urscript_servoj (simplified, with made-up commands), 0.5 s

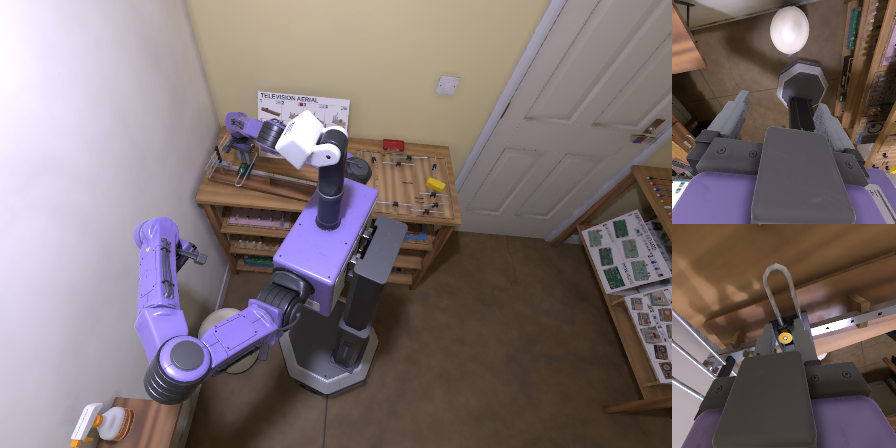R joints 106 -7 -38 60 65 -71 73, 618 -375 100, 0 0 -100, -100 -6 0, 29. L joints 170 53 27 126 -24 -95 73, 379 251 323, 0 0 -100, 0 -100 0, 94. Torso joints 784. Base. Camera -140 479 1233, 18 -53 -83, -91 -41 6
right: servoj([1.8547, -0.1185, -0.6609, 1.0486, 1.1332, -1.2312, 1.2796])
right: rq_move(177)
left: servoj([2.9641, 0.9251, 0.4723, 2.2066, -0.4186, -1.6503, 1.2816])
left: rq_move(0)
set_torso([0.784])
set_base([0.000, 0.000, 0.0000])

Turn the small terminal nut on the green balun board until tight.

right: servoj([1.8652, -0.0637, -0.5611, 0.9932, 0.9931, -1.2161, 0.4403])
set_base([0.000, 0.000, 0.0002])
